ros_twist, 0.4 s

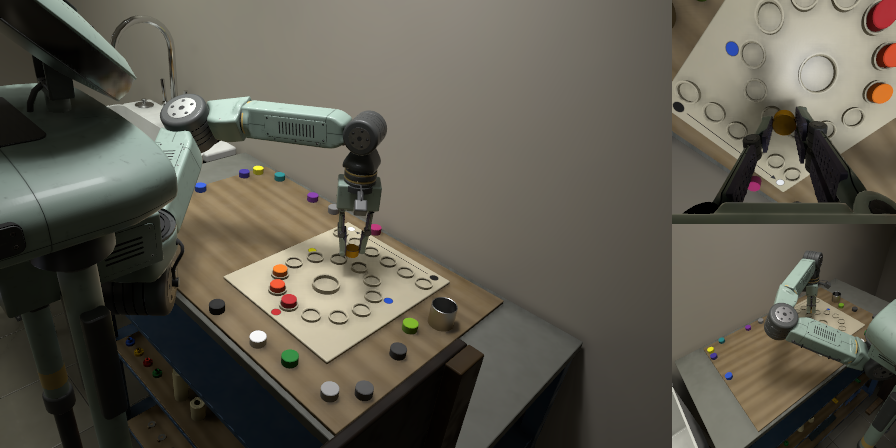R 650 -87 87, 1 -1 -100, -71 70 -1, 28. Base. Camera -62 -680 678, 64 58 -51, 71 -70 9

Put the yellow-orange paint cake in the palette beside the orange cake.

twist: {linear: {x: -0.144, y: 0.182, z: -0.003}, angular: {x: 0.00, y: 0.00, z: 0.00}}
gripper: {position: 0.020}
cmd_vel: {linear: {x: 0.000, y: 0.000}, angular: {z: 0.000}}
